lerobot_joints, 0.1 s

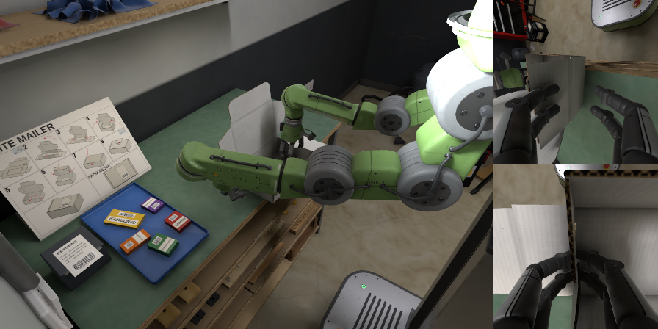R joints -12 7 39 53 42 -122 -35, 542 -95 16, 0 0 -100, 2 100 0, 0, tips 18 -7 146, 18 6 146, -18 7 145, -18 -5 145. L joints 21 6 61 26 93 -137 -54, 534 206 111, -2 -68 -73, 4 73 -68, 50, tips 18 33 147, 18 -33 147, -18 -33 147, -18 33 147. Torso joints 753. Base. Camera 92 735 727, 49 -61 -62, -79 -61 -4
{"right_j1.pos": -12.4, "right_j2.pos": 6.6, "right_j3.pos": 39.1, "right_j4.pos": 52.6, "right_j5.pos": 41.8, "right_j6.pos": -121.6, "right_j7.pos": -34.7, "right_grip.pos": 0, "right_thumb_x.pos": 17.7, "right_thumb_y.pos": -6.5, "right_thumb_z.pos": 145.8, "right_index_x.pos": 18.4, "right_index_y.pos": 5.7, "right_index_z.pos": 145.5, "right_middle_x.pos": -18.4, "right_middle_y.pos": 7.1, "right_middle_z.pos": 145.1, "right_ring_x.pos": -18.4, "right_ring_y.pos": -5.3, "right_ring_z.pos": 145.1, "left_j1.pos": 21.2, "left_j2.pos": 5.5, "left_j3.pos": 61.1, "left_j4.pos": 26.1, "left_j5.pos": 92.7, "left_j6.pos": -137.1, "left_j7.pos": -54.5, "left_grip.pos": 40, "left_thumb_x.pos": 18.4, "left_thumb_y.pos": 33.3, "left_thumb_z.pos": 146.7, "left_index_x.pos": 18.4, "left_index_y.pos": -33.0, "left_index_z.pos": 146.7, "left_middle_x.pos": -18.4, "left_middle_y.pos": -33.2, "left_middle_z.pos": 147.1, "left_ring_x.pos": -18.4, "left_ring_y.pos": 33.0, "left_ring_z.pos": 146.9, "t1.pos": 753.0, "forward.pos": 0.0, "left.pos": 0.0, "turn_left.pos": 0.0}

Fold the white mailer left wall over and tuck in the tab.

{"right_j1.pos": -12.4, "right_j2.pos": 6.3, "right_j3.pos": 39.0, "right_j4.pos": 52.6, "right_j5.pos": 41.9, "right_j6.pos": -121.6, "right_j7.pos": -34.8, "right_grip.pos": 0, "right_thumb_x.pos": 18.1, "right_thumb_y.pos": 17.6, "right_thumb_z.pos": 131.7, "right_index_x.pos": 18.4, "right_index_y.pos": -27.8, "right_index_z.pos": 123.3, "right_middle_x.pos": -18.4, "right_middle_y.pos": -25.4, "right_middle_z.pos": 124.7, "right_ring_x.pos": -18.4, "right_ring_y.pos": 27.7, "right_ring_z.pos": 123.1, "left_j1.pos": 19.1, "left_j2.pos": -2.0, "left_j3.pos": 64.6, "left_j4.pos": 33.0, "left_j5.pos": 91.7, "left_j6.pos": -132.5, "left_j7.pos": -53.5, "left_grip.pos": 40, "left_thumb_x.pos": 18.4, "left_thumb_y.pos": 33.3, "left_thumb_z.pos": 146.7, "left_index_x.pos": 18.4, "left_index_y.pos": -33.6, "left_index_z.pos": 147.1, "left_middle_x.pos": -18.4, "left_middle_y.pos": -34.2, "left_middle_z.pos": 147.0, "left_ring_x.pos": -18.4, "left_ring_y.pos": 34.0, "left_ring_z.pos": 146.9, "t1.pos": 747.7, "forward.pos": 0.0, "left.pos": 0.0, "turn_left.pos": 0.0}
